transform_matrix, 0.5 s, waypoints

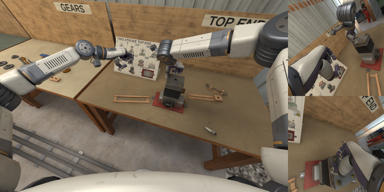R 635 -168 215, 0 -1 -100, 62 -79 0, 13, tips 17 27 106, 17 67 108, 7 43 74, -10 40 65, -22 40 57. L 639 85 292, 22 -45 -87, -39 77 -50, 10, tips 18 -29 106, 18 -65 108, 6 -44 74, -10 -40 66, -21 -39 59. Base. Head 0 50. Camera 127 0 632, 64 0 -77, 0 -100 0
right matrix: 0.787 0.617 -0.004 0.635 0.617 -0.787 -0.005 -0.168 -0.006 0.002 -1.000 0.215; gripper: 0.013; thumb: 0.017 0.027 0.106; index: 0.017 0.067 0.108; middle: 0.007 0.043 0.074; ring: -0.010 0.040 0.065; little: -0.022 0.040 0.057
left matrix: -0.894 -0.388 0.224 0.639 -0.448 0.775 -0.446 0.085 0.000 -0.499 -0.866 0.292; gripper: 0.010; thumb: 0.018 -0.029 0.106; index: 0.018 -0.065 0.108; middle: 0.006 -0.044 0.074; ring: -0.010 -0.040 0.066; little: -0.021 -0.039 0.059
base: 0.000 0.000 0.000
head: -0.001 0.879

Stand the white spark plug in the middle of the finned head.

right matrix: 0.692 0.722 -0.004 0.635 0.722 -0.692 -0.002 -0.168 -0.004 -0.002 -1.000 0.218; gripper: 0.012; index: 0.017 0.066 0.108; ring: -0.010 0.040 0.066; little: -0.022 0.040 0.059
left matrix: -0.894 -0.388 0.224 0.639 -0.448 0.775 -0.446 0.084 0.000 -0.499 -0.867 0.292
head: -0.002 0.879
